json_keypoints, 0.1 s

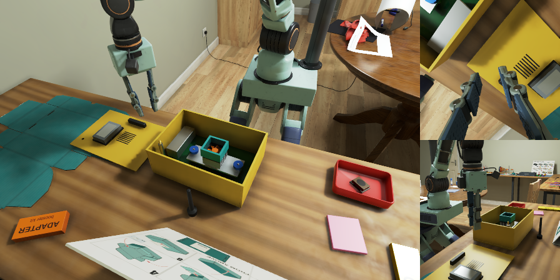R 439 -317 129, 0 0 -100, 76 -65 0, 32. Base. Camera 905 56 545, -66 -25 -71, -32 95 -4
{"arm": {"points": [438.3, -317.0, 249.5, 418.9, -299.8, 129.4, 458.2, -333.8, 129.5]}, "base": [0.0, 0.0, 0.000]}

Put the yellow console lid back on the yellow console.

{"arm": {"points": [422.8, -369.0, 227.5, 399.7, -357.1, 107.5, 446.0, -381.0, 107.6]}, "base": [-0.1, 0.0, 0.000]}
